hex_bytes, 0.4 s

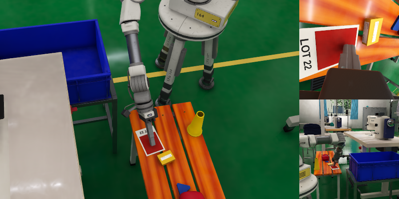R 108 1194 653, 26 77 -59, 31 -64 -70, 0. Camera 1667, 7 81 58, 100 -8 0

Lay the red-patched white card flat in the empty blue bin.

7FD7C6844800800800FFF
